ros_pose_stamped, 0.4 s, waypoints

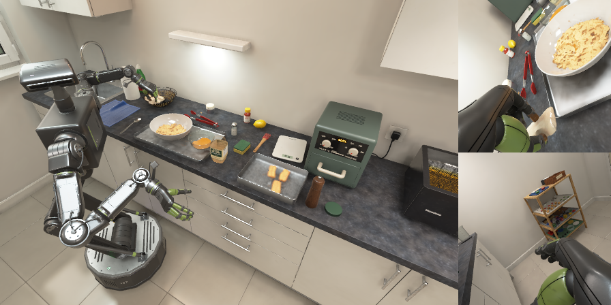R 483 -415 114, 90 -4 -43, -4 -100 0, 96, tips 15 -12 123, 21 106 124, 4 106 126, -13 107 121, -27 101 104. L 334 482 138, 11 17 -98, -88 47 -2, 10, tips 15 -29 125, 15 -66 127, 7 -44 71, -10 -41 63, -21 -40 57. Base. Camera 490 -1086 911, 18 75 -63, 98 -22 1
right_pose: {position: {x: 0.4834, y: -0.4149, z: 0.1137}, orientation: {x: 0.844, y: -0.018, z: 0.536, w: 0.013}}
right_gripper: {position: 0.0960}
right_thumb: {thumb_x: 0.0153, thumb_y: -0.0124, thumb_z: 0.1230}
right_index: {index_x: 0.0209, index_y: 0.1062, index_z: 0.1240}
right_middle: {middle_x: 0.0039, middle_y: 0.1063, middle_z: 0.1255}
right_ring: {ring_x: -0.0126, ring_y: 0.1067, ring_z: 0.1215}
right_little: {little_x: -0.0273, little_y: 0.1012, little_z: 0.1039}
left_pose: {position: {x: 0.3343, y: 0.4818, z: 0.1381}, orientation: {x: -0.513, y: 0.852, z: 0.045, w: 0.093}}
left_gripper: {position: 0.0104}
left_thumb: {thumb_x: 0.0154, thumb_y: -0.0292, thumb_z: 0.1252}
left_index: {index_x: 0.0153, index_y: -0.0656, index_z: 0.1266}
left_middle: {middle_x: 0.0066, middle_y: -0.0436, middle_z: 0.0712}
left_ring: {ring_x: -0.0095, ring_y: -0.0410, ring_z: 0.0635}
left_little: {little_x: -0.0214, little_y: -0.0397, little_z: 0.0573}
base: {forward: 0.0000, left: 0.0000, turn_left: 0.000}

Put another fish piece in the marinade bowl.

right_pose: {position: {x: 0.4859, y: -0.4193, z: 0.1107}, orientation: {x: 0.845, y: -0.019, z: 0.535, w: 0.012}}
right_thumb: {thumb_x: 0.0151, thumb_y: -0.0130, thumb_z: 0.1232}
right_index: {index_x: 0.0209, index_y: 0.1064, index_z: 0.1241}
right_middle: {middle_x: 0.0038, middle_y: 0.1065, middle_z: 0.1255}
right_ring: {ring_x: -0.0125, ring_y: 0.1058, ring_z: 0.1215}
right_little: {little_x: -0.0282, little_y: 0.1043, little_z: 0.1020}
left_pose: {position: {x: 0.3369, y: 0.4774, z: 0.1395}, orientation: {x: -0.513, y: 0.852, z: 0.046, w: 0.093}}
left_gripper: {position: 0.0000}
left_thumb: {thumb_x: 0.0154, thumb_y: -0.0342, thumb_z: 0.1243}
left_index: {index_x: 0.0160, index_y: -0.0586, index_z: 0.1250}
left_middle: {middle_x: 0.0058, middle_y: -0.0436, middle_z: 0.0718}
left_ring: {ring_x: -0.0095, ring_y: -0.0400, ring_z: 0.0644}
left_little: {little_x: -0.0212, little_y: -0.0397, little_z: 0.0575}
base: {forward: 0.0397, left: -0.0601, turn_left: -0.002}
